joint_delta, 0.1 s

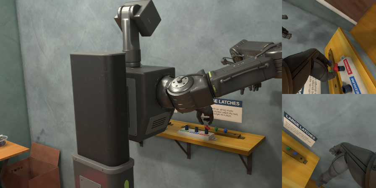R joints 124 55 -111 112 -101 69 -120, 534 -216 238, 0 0 -100, 100 0 0, 81, tips 13 -10 103, 18 89 104, 3 90 105, -11 90 102, -24 88 86. L joints 93 23 -106 115 40 -55 37, 490 -45 74, 43 15 -89, -39 92 -3, 9, tips 13 -22 104, 13 -54 105, 4 -32 86, -8 -33 52, -18 -33 47. Torso joints 629. Camera -734 -759 504, 72 66 -20, 67 -74 -3

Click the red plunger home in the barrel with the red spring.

L502518509495545538481502t500500500i499497500m501499483r500500502l500500502
